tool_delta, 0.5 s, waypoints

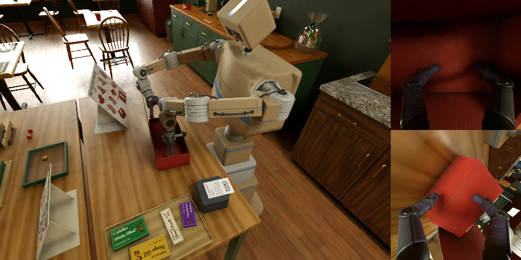R -182 734 926, 48 59 -65, 69 -71 -14, 66, tips 0 -42 146, 0 41 146. L -114 807 725, 0 100 1, 29 1 -96, 65, tips 0 42 146, 0 -40 147. Base. Camera 825, 1 66 75, 100 -2 0

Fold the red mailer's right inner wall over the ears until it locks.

R466519533553521505498t500500500i500498500 L500502511499500500503t500497500i500495502 B500500500
